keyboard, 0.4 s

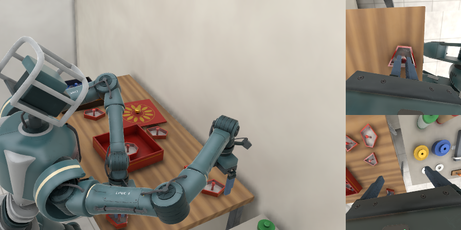R 220 862 955, 0 100 1, 53 1 -85, 110. L -92 1064 967, 5 98 -19, -96 0 -27, 13. Base. Camera 1103, 5 55 84, 100 -9 0

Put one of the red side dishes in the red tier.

L> a11 r63 w55 q17 x13
